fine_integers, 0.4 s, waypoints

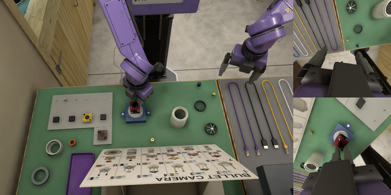R 476 -94 98, 0 -1 -100, -71 -70 0, 16. L 440 252 174, 0 0 -100, -39 -92 0, 94. Base. Camera 833 -86 796, -46 3 -89, 6 100 0
47558,-9374,9829,28947,-12041,47,1581,44030,25246,17418,-30771,6168,-34,9400,0,0,0

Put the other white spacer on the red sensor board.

46887,-12316,12631,28293,-13515,63,2281,44032,25237,17420,-30769,6167,-34,9400,-6,1,-4
